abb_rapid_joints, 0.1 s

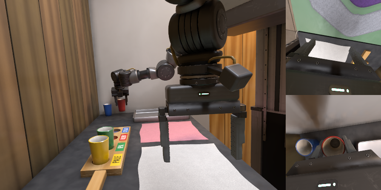R joints 15 27 19 65 47 -84 36, 382 -706 78, -13 -38 -92, -94 33 0, 56. L joints 73 24 -103 90 -70 -15 40, 493 181 123, 0 0 -100, 90 -44 0, 110. Torso joints 931. Base. Camera 691 404 266, -39 -91 -12, -92 40 -7
T_ROB_R: MoveAbsJ [14.8,26.9,18.9,65.3,47.0,-84.2,36.3], vmax, fine, tool0;
T_ROB_R: g_MoveTo 56.2;
T_ROB_L: MoveAbsJ [73.5,23.9,-102.8,90.4,-70.4,-15.3,39.6], vmax, fine, tool0;
T_ROB_L: g_MoveTo 110.0;
Set_torso [930.9];
Set_base [0.0,0.0,0.0];

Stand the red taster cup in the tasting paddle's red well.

T_ROB_R: MoveAbsJ [11.2,29.6,9.2,75.6,52.0,-93.5,36.3], vmax, fine, tool0;
T_ROB_R: g_MoveTo 48.3;
T_ROB_L: MoveAbsJ [73.5,23.9,-102.8,90.4,-70.4,-15.3,39.5], vmax, fine, tool0;
